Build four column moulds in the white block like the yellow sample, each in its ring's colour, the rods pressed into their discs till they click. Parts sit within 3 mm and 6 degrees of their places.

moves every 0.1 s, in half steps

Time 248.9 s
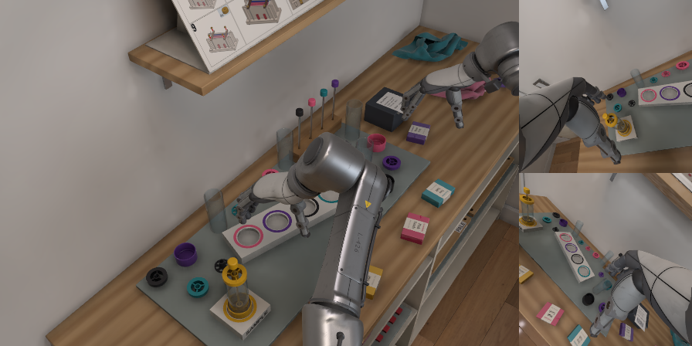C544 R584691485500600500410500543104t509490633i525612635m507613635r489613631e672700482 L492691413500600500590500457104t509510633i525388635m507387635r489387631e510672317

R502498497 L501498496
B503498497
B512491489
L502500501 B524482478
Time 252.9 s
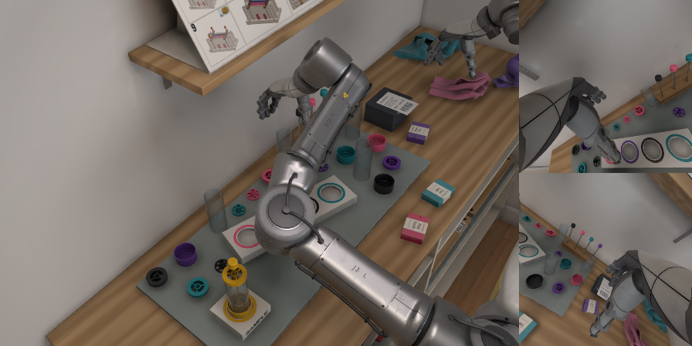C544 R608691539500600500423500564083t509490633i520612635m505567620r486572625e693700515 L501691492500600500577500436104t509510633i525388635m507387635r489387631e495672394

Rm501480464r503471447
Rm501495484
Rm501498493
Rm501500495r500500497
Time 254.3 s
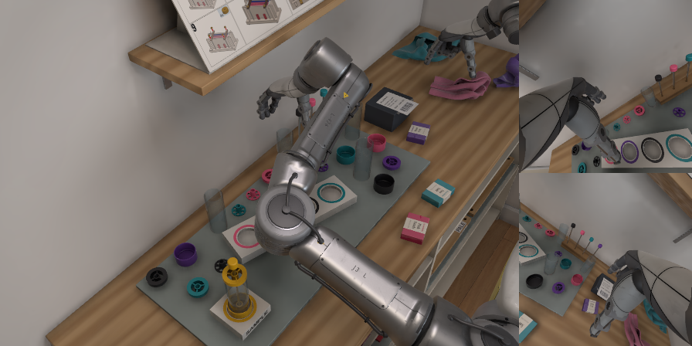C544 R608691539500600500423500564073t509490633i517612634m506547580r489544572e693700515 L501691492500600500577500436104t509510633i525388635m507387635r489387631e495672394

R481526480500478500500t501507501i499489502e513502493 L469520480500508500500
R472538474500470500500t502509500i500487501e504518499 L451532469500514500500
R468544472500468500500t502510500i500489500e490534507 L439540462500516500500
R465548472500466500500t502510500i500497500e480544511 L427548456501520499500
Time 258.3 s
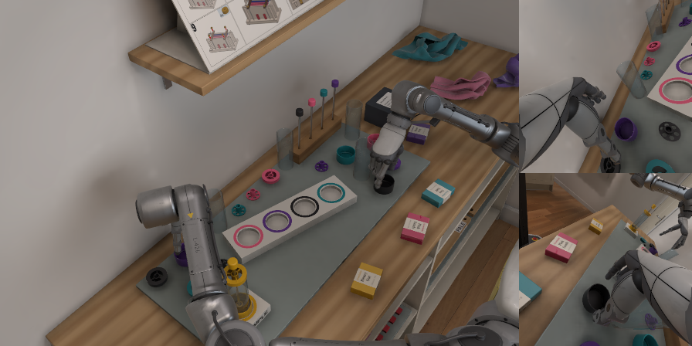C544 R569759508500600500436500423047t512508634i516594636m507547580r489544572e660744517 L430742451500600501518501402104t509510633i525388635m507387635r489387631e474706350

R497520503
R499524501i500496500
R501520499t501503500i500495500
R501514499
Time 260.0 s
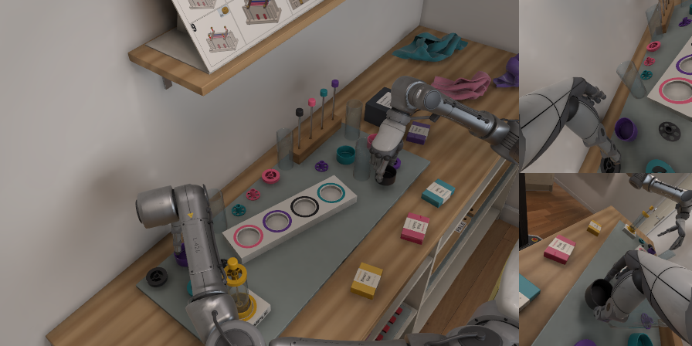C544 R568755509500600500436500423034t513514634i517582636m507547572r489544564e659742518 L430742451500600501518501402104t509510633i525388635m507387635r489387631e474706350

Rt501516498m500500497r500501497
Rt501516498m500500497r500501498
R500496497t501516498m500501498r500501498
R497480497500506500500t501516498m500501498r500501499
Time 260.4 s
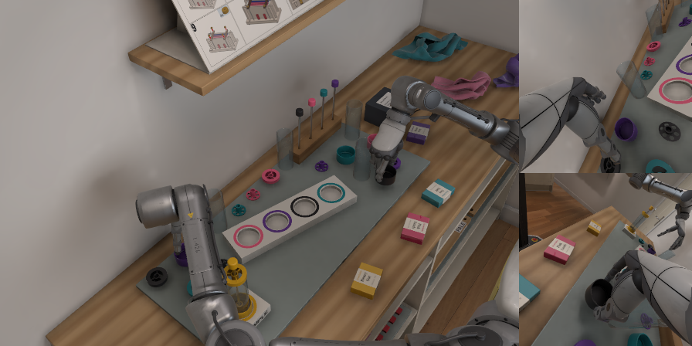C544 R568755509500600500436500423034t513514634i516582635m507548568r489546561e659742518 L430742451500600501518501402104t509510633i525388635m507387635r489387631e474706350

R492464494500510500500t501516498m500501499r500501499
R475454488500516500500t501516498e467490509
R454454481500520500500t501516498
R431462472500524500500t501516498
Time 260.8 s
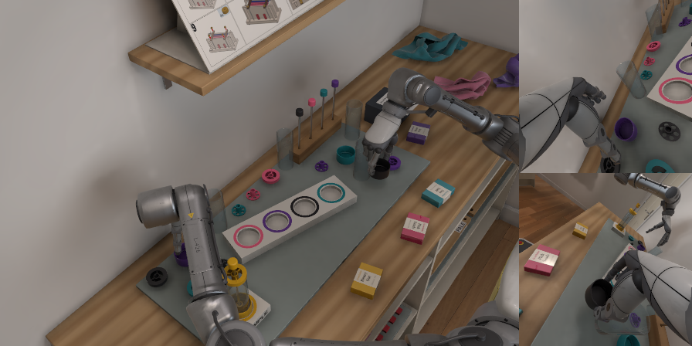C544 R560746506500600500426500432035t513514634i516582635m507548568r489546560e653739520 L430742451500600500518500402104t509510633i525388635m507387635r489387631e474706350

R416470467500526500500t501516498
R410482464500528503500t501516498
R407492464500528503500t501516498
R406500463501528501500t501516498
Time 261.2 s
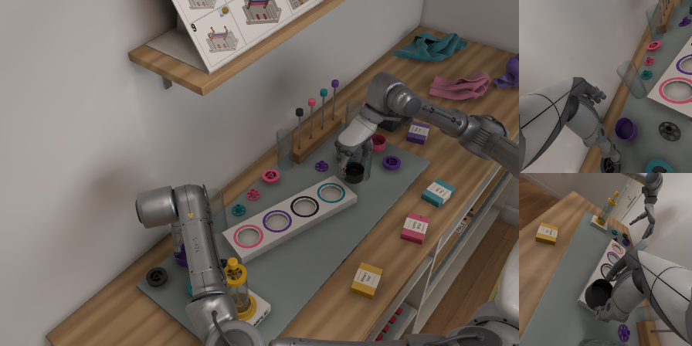C544 R541743499501600499414500449035t513514634i516582635m507548568r489546560e637738520 L430742451500600501518501402104t509510633i525388635m507387635r489387631e474706350

R406502463501528501500t501516498
R407508464501528501500t501516498
R409514466500528503500t501516498
R416520467501526504500t501516498e427520467
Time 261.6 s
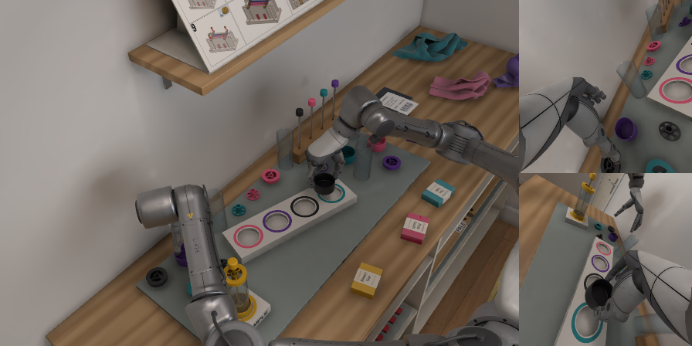C544 R520745491501600499405501467035t513514634i516582635m507548568r489546560e619738516 L430742451500600501518501402104t509510633i525388635m507387635r489387631e474706350

R428526472503524503500t501516498
R448534478501520501500t501516498
R466538485501516501500t501516498
R482534493500510503500t501516498
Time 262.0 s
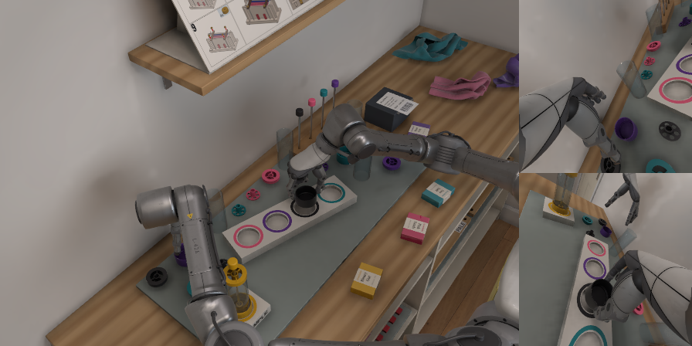C544 R509752487501600500402501481035t513514634i516582635m507548568r489546560e610742511 L430742451500600501518501402104t509510633i525388635m507387635r489387631e474706350

R496526498500506503500t501516498
R501516499t500516498
Rt500516498
R503500500t500516498
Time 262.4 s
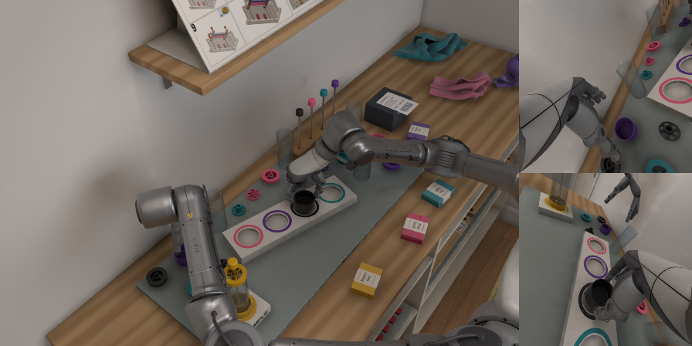C544 R509755487500600500402500482035t513514634i516582635m507548568r489546560e610745509 L430742451500600501518501402104t509510633i525388635m507387635r489387631e474705349

Rt500516498
Rt500516498
Rt500516498
Rt500516498
Rt500516498
Rt500516498
R503498500t500516498
Rt500516498
Rt500516498
Rt500516498
Rt500516498
Rt500516498
Rt500516498
Rt500516498
Rt500516498
Rt500516498
R503500500t500516498
R504506502t500516498
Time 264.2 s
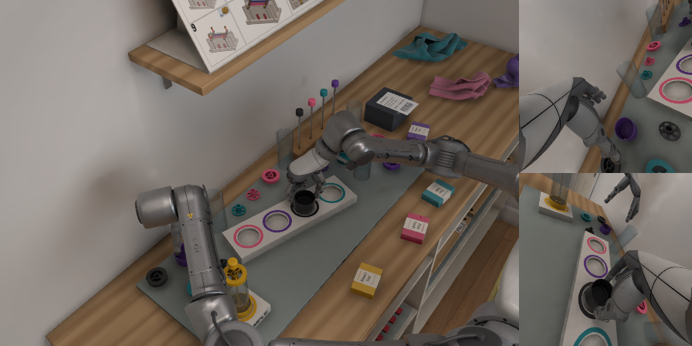C544 R509756487500600500402500482035t513514634i516582635m507548568r489546560e610745509 L430742451500600501518501402104t509510633i525388635m507387635r489387631e474706350

R503512503t500516498
R503518500t500516498
R503518500t500516498
R503514500t500516498
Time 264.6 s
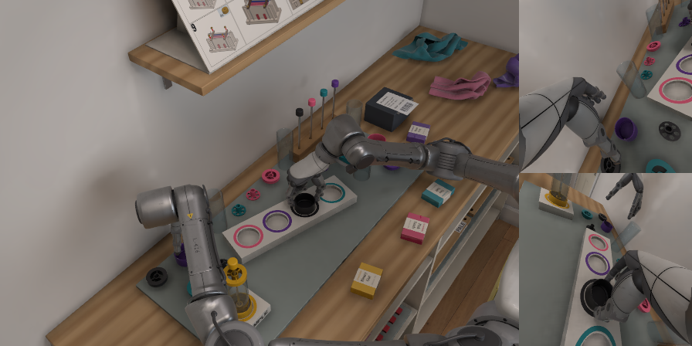C544 R509759488500600499402500482035t513514634i516582635m507548568r489546560e611747509 L430742451500600501518501402104t509510633i525388635m507387635r489387631e474706350

R501508499t500516498
Rt500516498
Rt500516498
R503498500t500516498
Rt500516498
Rt500509499i501491499
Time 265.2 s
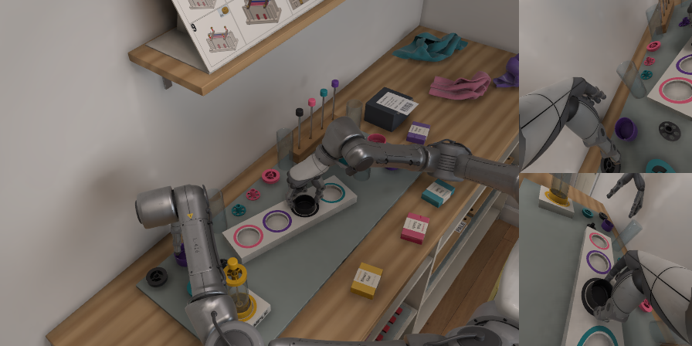C544 R509761488500600500402500482035t513514634i516582635m507548568r489546560e612748509 L430742451500600501518501402104t509510633i525388635m507387635r489387631e474706350

R503500500t500501500i500499500
Rt500499500i500501500
hold
R501490499t500499500i500501500
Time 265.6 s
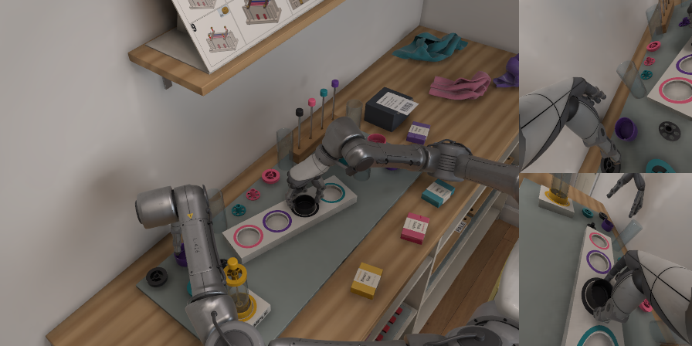C544 R509761488500600500402500482038t512512634i516584636m507548568r489546560e612748509 L430742451500600501518501402104t509510633i525388635m507387635r489387631e474706350

R503472500
R507452507t499496500i500504500
R518436522500504500500t499493500i500510500m500499505r500498505
R532432542500506500500t499494500m500499506
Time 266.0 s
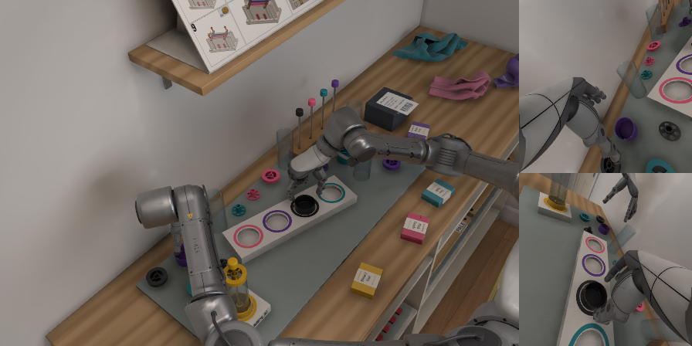C544 R511752490500600500401500483044t512509634i516589636m507548569r489546561e611743511 L430742451500600501518501402104t509510633i525388635m507387635r489387631e474706350

R544436563500506500500t500498500m500500506r500499506
R554444576500506500500t500501500m500500507r500499506
R556450582500506500500m500500506r500499506
R559456585501506499500
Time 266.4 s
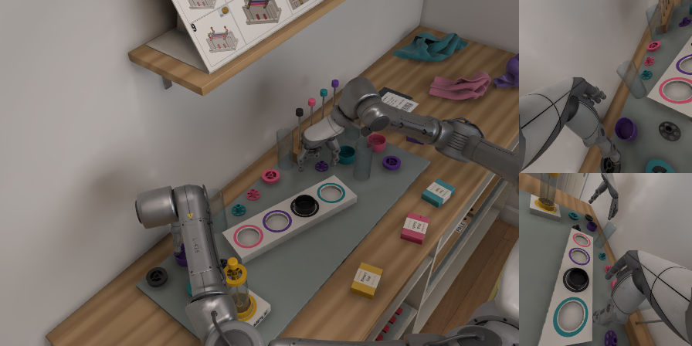C544 R521740505499600500401499488048t511507634i516594636m507547578r489544570e620736518 L430742451500600501518501402104t509510633i525388635m507387635r489387631e474706350

R559460585500506497500m500500502
R560468586499506499500
R560480589500506500500
R559500588500506500500e547498508
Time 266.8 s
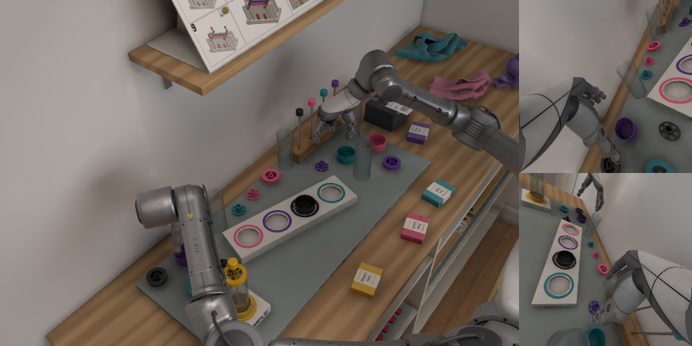C544 R533733525500600500400500492048t511507634i516594636m507547580r489543571e632730522 L430742451500600501518501402104t509510633i525388635m507387635r489387631e474706350

R556526582500506500500
R548554568501506499500
R534574547501506499500
R521578527501506499500
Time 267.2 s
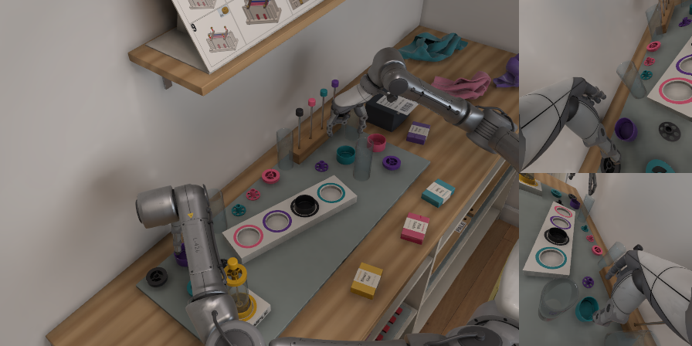C544 R543744540500600499400500497048t511507634i516594636m507547580r489543571e643735522 L430742451500600501518501402104t509510633i525388635m507387635r489387631e474706350

R511572512503506500500
R504556502
R501540499
R501524499
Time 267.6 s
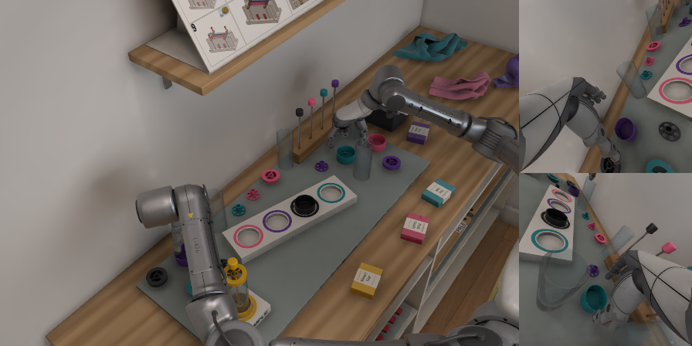C544 R545757542500600500400500499048t511507634i516594636m507547580r489543571e646741519 L430742451500600501518501402104t509510633i525388635m507387635r489387631e474706350

R501512499
hold
hold
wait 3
R502498496
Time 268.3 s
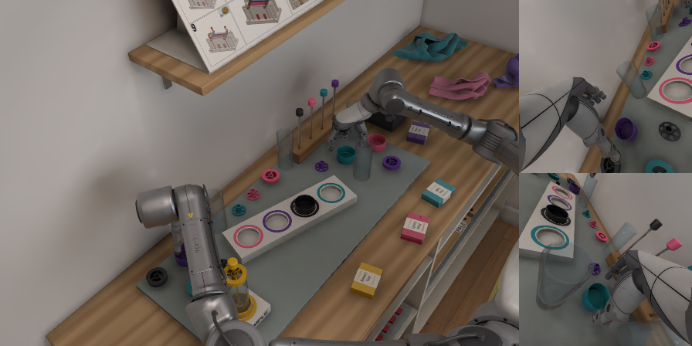C544 R545759542500600500400500499048t511507634i516594636m507547580r489543571e647742519 L430742451500600501518501402104t509510633i525388635m507387635r489387631e474706350

hold
R500498497
hold
hold
R501508501i500499500
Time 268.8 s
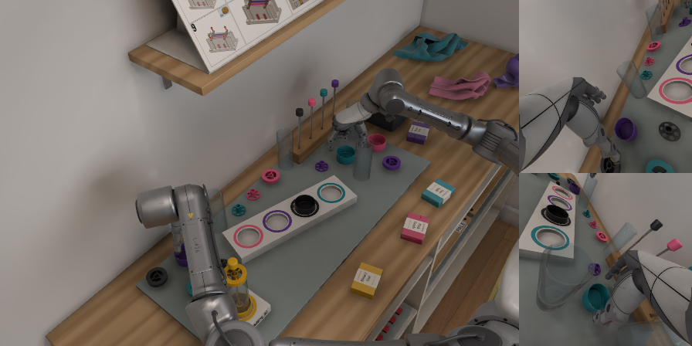C544 R544759541500600500400500499048t511507634i516594636m507547580r489543571e647742519 L430742451500600501518501402104t509510633i525388635m507387635r489387631e474706350

R501520501t501504500i500496500
R500524500
R500520500i500496500
R501514499t501503500i500495500
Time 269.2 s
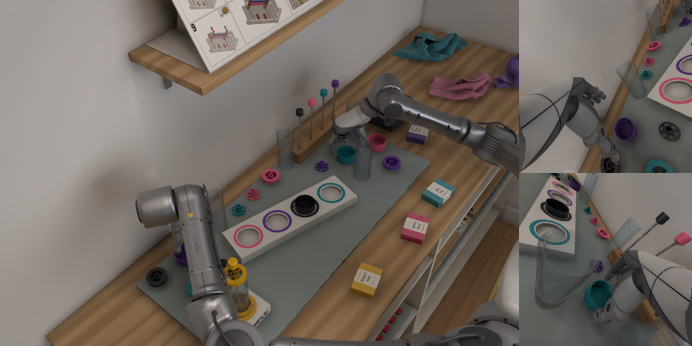C544 R544763542500600500400500499042t512511634i516590636m507547580r489543571e647744518 L430742451500600501518501402104t509510633i525388635m507387635r489387631e474706350

R503508497t501503500
Ri500495500
R500498497t501503500i500495500
Ri500495500
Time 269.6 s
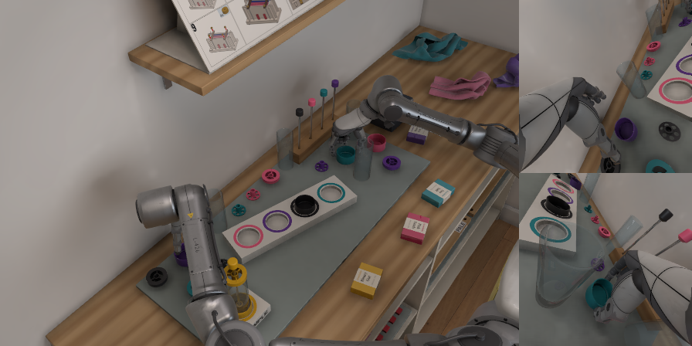C544 R544765542500600500400500499037t512513634i516585636m507547580r489543571e647745518 L430742451500600501518501402104t509510633i525388635m507387635r489387631e474706350

R501496499t500501500i500498500
R501486499t500507500i501493499m500500498r500500498
R501474499t500513499i501487498m500500496r500500497
R501464499t500516498i501485497r500500497
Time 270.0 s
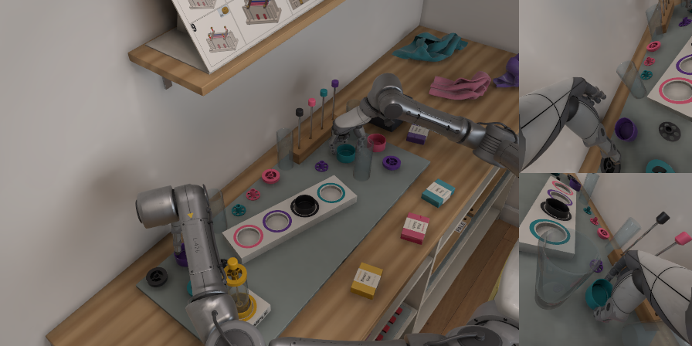C544 R544762542500600501400500499035t513514634i517583635m507547578r489544569e647744518 L430742451500600501518501402104t509510633i525388635m507387635r489387631e474706350

R501460499t501517498i501484497m500500497r500500497
R501468499t501517498m500500497r500500497
R501478499t501517498m500500497r500500497
R501488499t501517498m500500497r500501497
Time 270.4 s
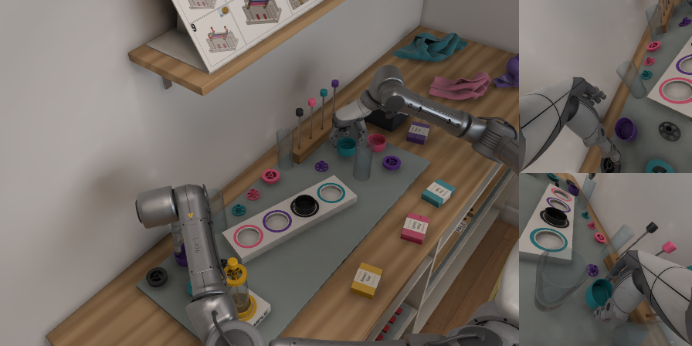C544 R544756542500600501400500499034t513514634i516582635m507547574r489544566e646740520 L430742451500600501518501402104t509510633i525388635m507387635r489387631e474706350

Rt501517498m500500497r500501497
Rt501517498m500500497r500501497
Rt501517498m500500497r500501497
R502496496t501517498m500501497
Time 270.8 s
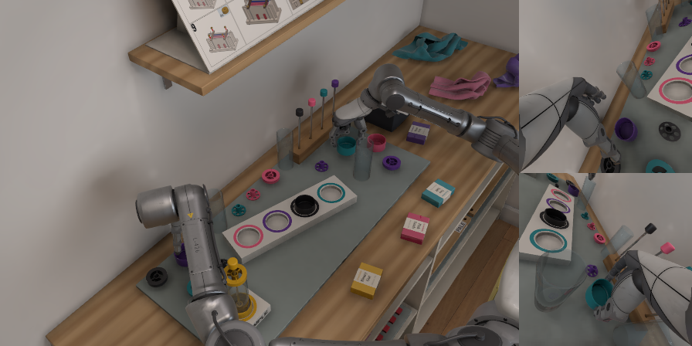C544 R544755542500600500400500499034t513514634i516582635m507548570r489545562e646740520 L430742451500600501518501402104t509510633i525388635m507387635r489387631e474706350

R495482491t501517498r500501499
R485468484t501517498r500501499
R465466467t501517498
R449472449t501517498
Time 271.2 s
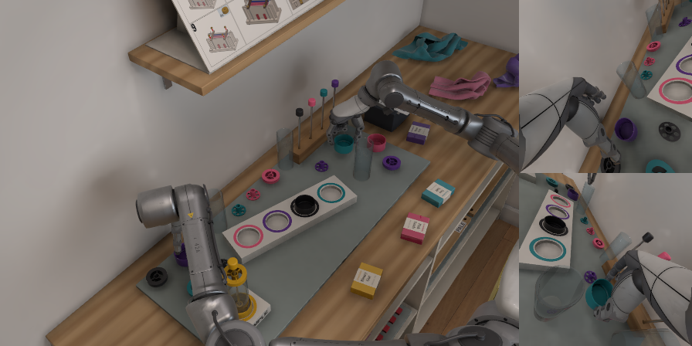C544 R540751539500600500400500499035t513514634i516582635m507548568r489546560e642738520 L430741451500600500518501402104t509510633i525388635m507387635r489387631e474706350

R436480434t500517498
R437488419t500517498
R454492406t500517498
R475494399499500501500t500517498
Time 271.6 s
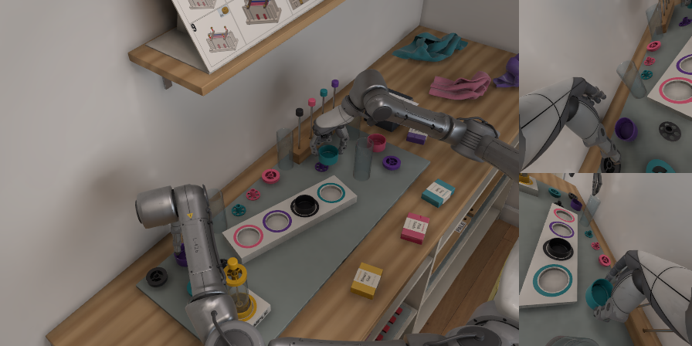C544 R528748522500600501400500499035t513514634i516582635m507548568r489546560e630739519 L430742451500600500518500402104t509510633i525388635m506387635r489387631e474706350

R496498401t500517498
R510504407t500517498
R513516427t500517498e493532484
R510530449t500517498
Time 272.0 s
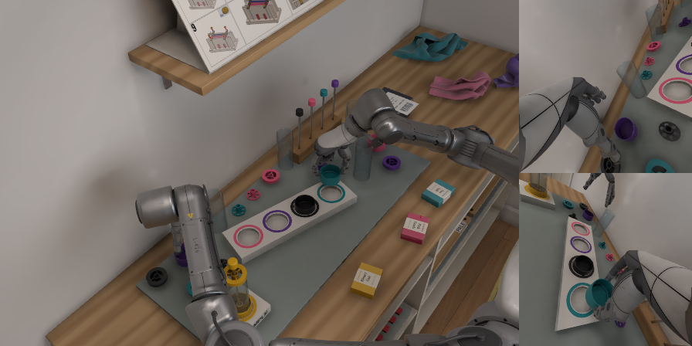C544 R528749503500600501400500500035t513514634i516582635m507548568r489546560e628744516 L430741451500600501518501402104t509510633i525388635m507387635r489387631e474706350

R505532473t500517498
R502528490t500517498
R503516497t500517498
R503506500t500517498
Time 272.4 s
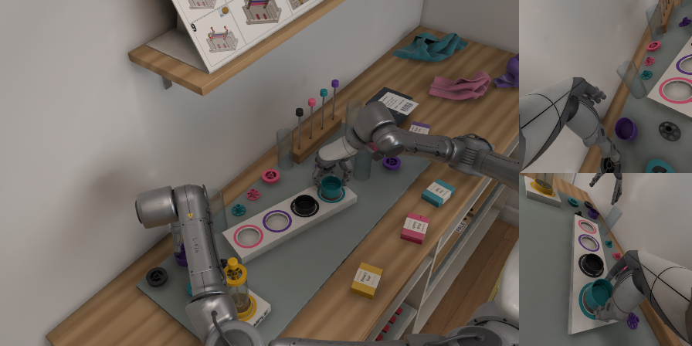C544 R529755499500600500400500499035t513514634i516582635m507548568r489546560e629749514 L430742451500600501518501402104t509510633i525388635m506387635r489387631e474706350

R503500500t500517498
Rt500517498
Rt500517498
Rt500517498
Rt500517498
Rt500517498
Rt500517498
R503498500t499517498
Rt499517498
Rt499517498
Rt499517498
Rt499517498
Rt499517498
Rt499517498
Rt499517498
Rt499517498
Rt499517498
R501500499t499517498
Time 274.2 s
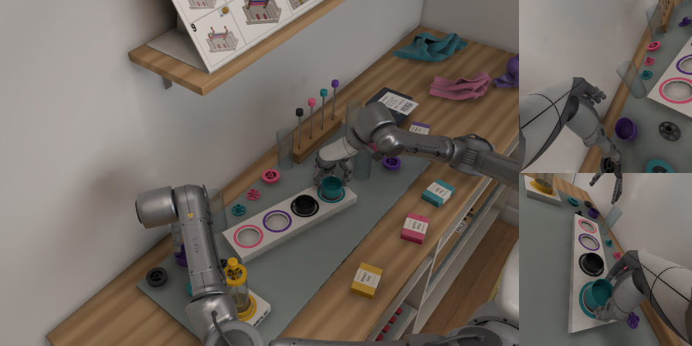C544 R529756500500600500400500499035t513514634i516582635m507548568r489546560e629749514 L430742451500600501518501402104t509510633i525388635m507387635r489387631e474706350

R503506500t499517498
R503512500t499517498
R503516500t499517498i502484498
R503518500t499517498
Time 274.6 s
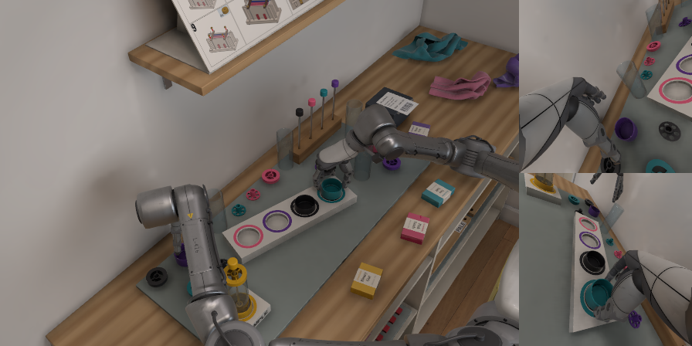C544 R529758500500600500400500499035t513514634i516582635m507548568r489546560e630750513 L430742451500600501518501402104t509510633i525388635m507387635r489387631e474706350

R503516500t499517498
R501510499t499516497
R502506496t499516497
Rt499516498i502483497
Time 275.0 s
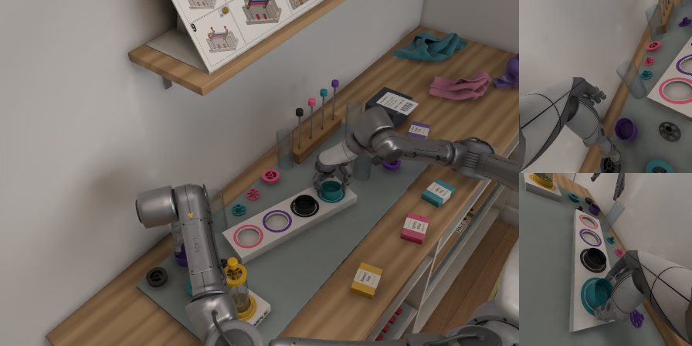C544 R529760500500600500400500499034t513515634i516583636m507548568r489546560e631751513 L430742451500600501518501402104t509510633i525388635m507387635r489387631e474706350

Rt498515498
Rt498515498
R503502497t499516498
R503502500t499516498
R501502501t499516498
R503502503t498516498
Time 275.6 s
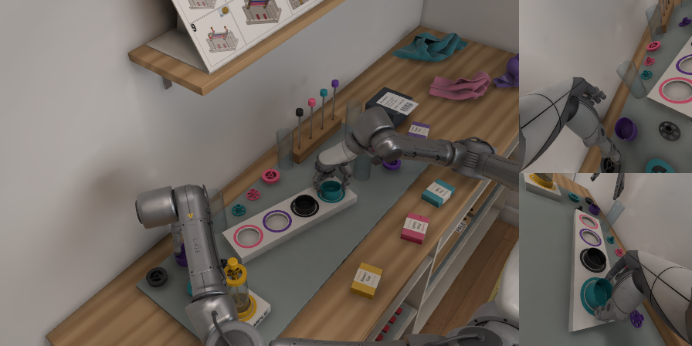C544 R529760501500600500400500499034t513515634i517583636m507548568r489546560e631751513 L430742451500600501518501402104t509510633i525388635m507387635r489387631e474706350

Rt498516498
Rt498516498
Rt498516498
Rt498516498
Rt499516498
R501500501t499509499i500491499
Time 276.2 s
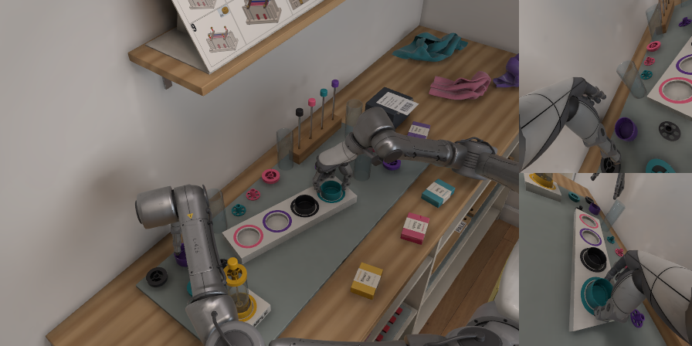C544 R529761501500600500400500499035t513515634i517583636m507548568r489546560e631751513 L430742451500600501518501402104t509510633i525388635m507387635r489387631e474706350

Rt500501500i500499500
Rt500499500i500501500
R503500503
R503492503t500499500i500501500
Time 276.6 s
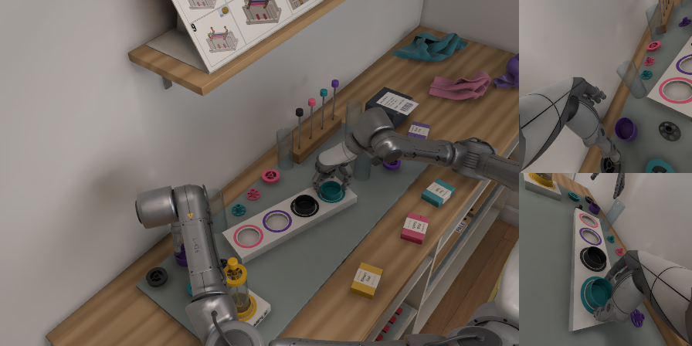C544 R529761501500600500400500499037t512513634i517585636m507548568r489546560e631751513 L430742451500600501518501402104t509510633i525388635m507387635r489387631e474706350

R503472500t500499500
R501450499500502500500t499496500i500504500
R504432502500506500500t499493500i500509500m500499505r500498505
R508416509500508500500i499509500m500498508r500497507
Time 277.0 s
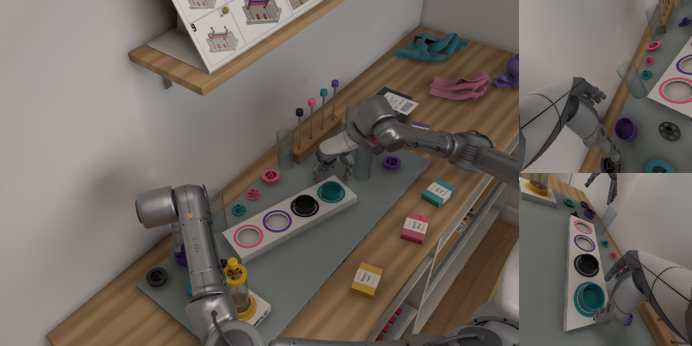C544 R529750502500600500400500502045t512508634i517591636m507548571r489545563e629746515 L430742451500600501518501402104t509510633i525388635m507387635r489387631e474706350

R519408520500510500500t499498500m500498508r500498508
R532412536500512500500m500500506r500499506
R544428555500512500500m500501504r500500504
R555450569500510500500m500501503
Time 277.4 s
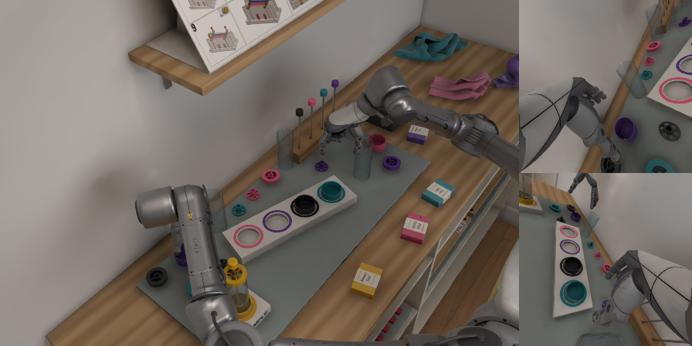C544 R536733511499600500401499511048t511507634i516595636m507547579r489543570e631736520 L430742451500600501518501402104t509510633i525388635m507387635r489387631e474706350

R563474578500510500500
R566496583499512499500r500500501e561500506
R566510583501512499500
R565522579501512499500
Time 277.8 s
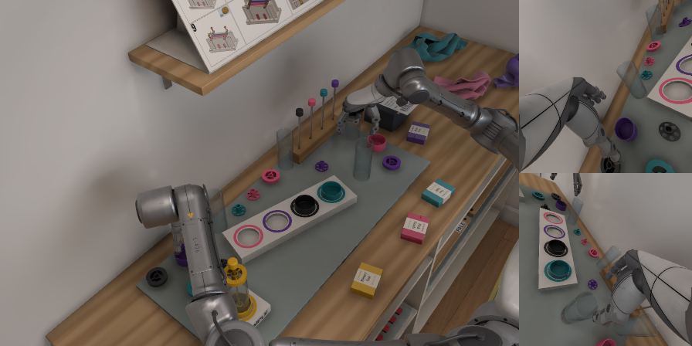C544 R550733529500600500402500519048t511507634i516595636m507547580r489543571e644734522 L430742451500600501518501402104t509510633i525388635m507387635r489387631e474706350

R563528578501512499500
R561534575500510500500
R559542573500510500500
R555550569501512499500
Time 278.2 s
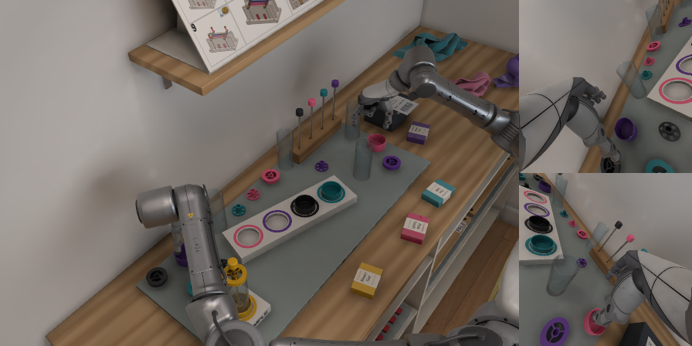C544 R563741546500600499404500527048t511507634i516595636m507547580r489543571e659736520 L430742451500600501518501402104t509510633i525388635m507387635r489387631e474706350

R547556558501510499500
R534558542501510499500
R524556525503508500500
R514548512503506500500
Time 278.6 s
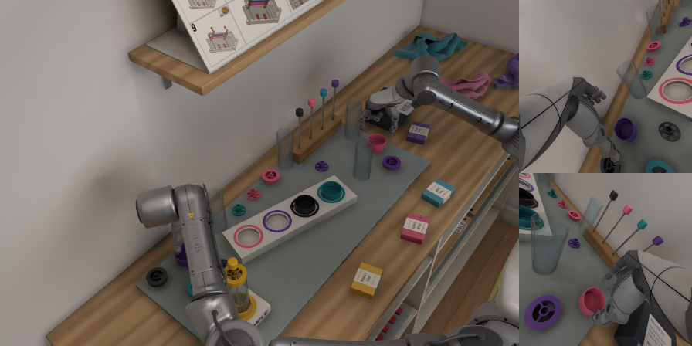C544 R570754554500600500406500533048t511507634i516595636m507547580r489543571e666741517 L430742451500600501518501402104t509510633i525388635m507387635r489387631e474706350

R506536503
R501522499
R500510497500500500500
hold
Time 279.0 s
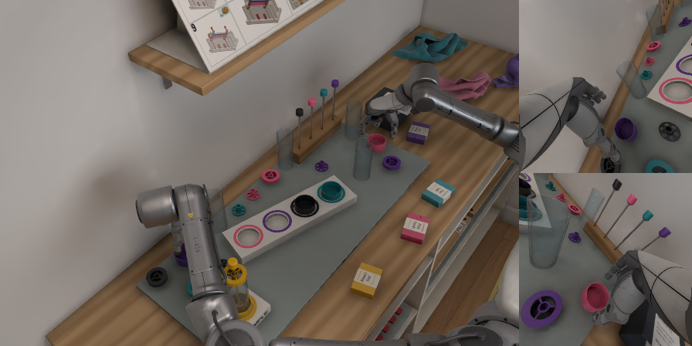C544 R570759555500600500406500534048t511507634i516595636m507547580r489543571e668744516 L430742451500600501518501402104t509510633i525388635m507387635r489387631e474706350

R500500497
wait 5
R500496497
hold
hold
hold
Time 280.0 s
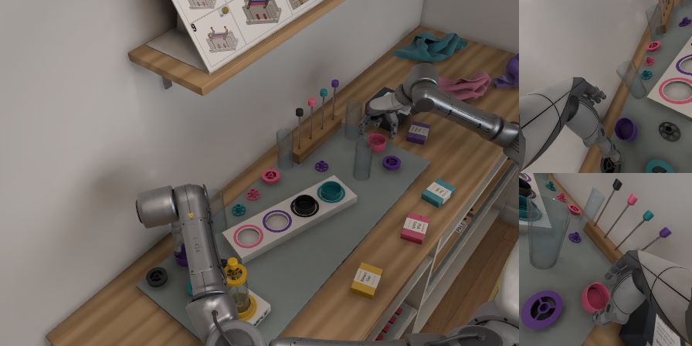C544 R570759555500600500406500534048t511507634i516595636m507547580r489543571e668744516 L430742451500600501518501402104t509510633i525388635m507387635r489387631e474706350

R500510497t500503500i500498500
R502520496t501505500i500496500
R502524496
R501518499t501504500i500496500
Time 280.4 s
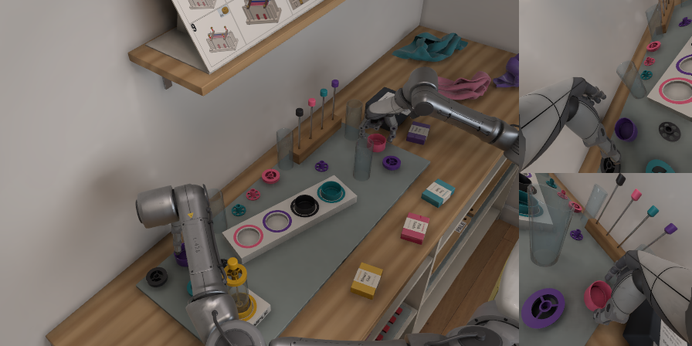C544 R570762554500600500406500534042t512511634i516591636m507547580r489543571e668746515 L430742451500600501518501402104t509510633i525388635m507387635r489387631e474706350

R500512500t501504500i500496499
R501506499i500496499
Rt501503500i500495500
Ri500495500
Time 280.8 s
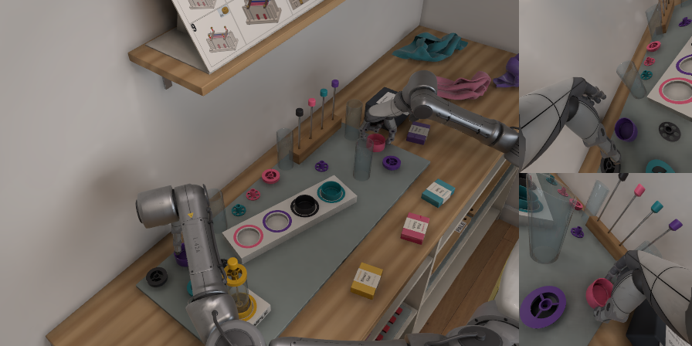C544 R570764555500600500406500534036t513514634i516587635m507547580r489543571e668747514 L430742451500600501518501402104t509510633i525388635m507387635r489387631e474706350

Rt500497500i500499500
R500496497t500504500i501495500m500500499r500500499
R500486497t500511499i501490499m500500496r500500497
R501474499t500515499i501485498e489496505
